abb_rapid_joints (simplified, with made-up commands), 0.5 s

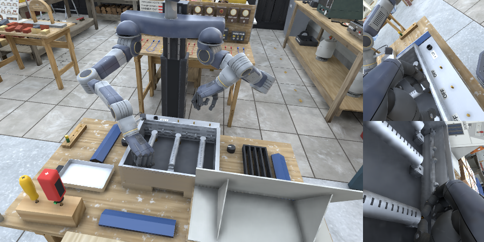R joints 16 75 -81 62 73 -45 -30, 655 12 76, 34 -7 -94, 37 93 7, 0, tips 17 35 106, 19 55 108, 7 43 71, -10 40 63, -22 40 57. L joints 62 78 -59 98 113 -100 -49, 400 223 223, 0 0 -100, 0 100 0, 35, tips 15 -22 124, 24 -72 125, 6 -72 125, -10 -40 66, -21 -39 59. Torso joints 523. Base. Camera 1217 229 761, -79 -10 -61, -15 99 4
T_ROB_R: MoveAbsJ [16.0,74.8,-81.1,61.7,73.3,-45.4,-30.1], v10, fine, tool0;
T_ROB_R: g_MoveTo 0.0;
T_ROB_R: Set_thumb [17.1,34.5,106.1];
T_ROB_R: Set_index [18.6,55.3,107.9];
T_ROB_R: Set_middle [6.6,43.3,70.9];
T_ROB_R: Set_ring [-9.6,40.3,63.3];
T_ROB_R: Set_little [-21.5,39.6,56.7];
T_ROB_L: MoveAbsJ [62.3,78.1,-59.1,97.7,112.6,-99.7,-48.7], v10, fine, tool0;
T_ROB_L: g_MoveTo 34.5;
T_ROB_L: Set_thumb [14.8,-22.1,124.1];
T_ROB_L: Set_index [23.8,-71.6,124.9];
T_ROB_L: Set_middle [6.2,-71.8,124.8];
T_ROB_L: Set_ring [-9.7,-39.9,65.8];
T_ROB_L: Set_little [-21.5,-39.0,59.5];
Set_torso [523.0];
Set_base [0.0,0.0,0.0];

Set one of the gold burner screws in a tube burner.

T_ROB_R: MoveAbsJ [15.8,74.5,-81.1,61.4,73.2,-45.2,-30.3], v10, fine, tool0;
T_ROB_R: Set_thumb [17.0,36.2,105.2];
T_ROB_R: Set_index [18.7,53.3,106.9];
T_ROB_R: Set_middle [6.5,43.3,70.8];
T_ROB_R: Set_ring [-9.7,40.4,63.2];
T_ROB_R: Set_little [-21.4,39.6,56.5];
T_ROB_L: MoveAbsJ [62.3,78.1,-59.2,97.6,112.6,-99.8,-48.8], v10, fine, tool0;
T_ROB_L: g_MoveTo 34.7;
T_ROB_L: Set_thumb [14.9,-22.7,124.1];
T_ROB_L: Set_index [23.8,-71.6,124.8];
T_ROB_L: Set_middle [6.1,-71.8,124.8];
T_ROB_L: Set_ring [-9.8,-39.8,65.8];
T_ROB_L: Set_little [-21.1,-39.1,59.0];
Set_base [0.2,-0.1,0.0];
